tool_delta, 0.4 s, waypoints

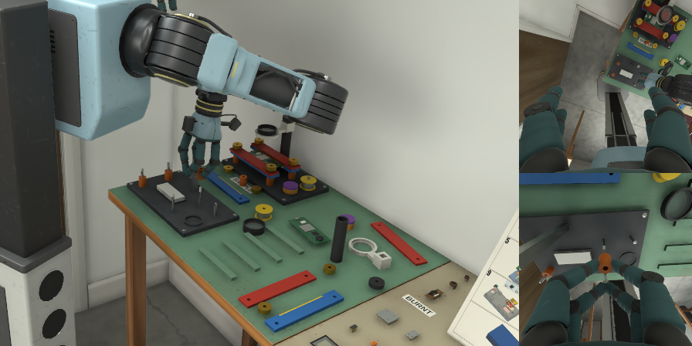R -92 652 1291, -16 98 -14, 57 -2 -82, 11, tips 19 -14 130, 19 13 131, -19 5 130, -19 -5 130. L -231 321 1450, 0 100 0, 86 0 -50, 112, tips 19 66 131, 19 -66 131, -19 -66 131, -19 66 131. Base. Camera 759, 4 45 89, 100 -8 0

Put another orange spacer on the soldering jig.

R503497512501500500489t500517492i500471484m500476485r500524485 L500500500 B500500500
